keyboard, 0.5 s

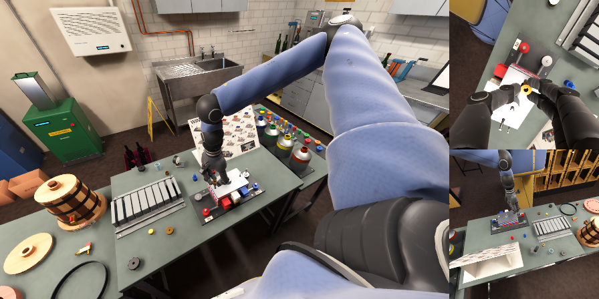R -43 602 452, 0 100 1, -82 -1 58, 11, tips 0 -17 176, 15 16 178, -15 17 178. Base. Camera 775, 0 67 74, 100 0 0

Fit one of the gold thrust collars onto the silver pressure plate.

> f9 w2 x11
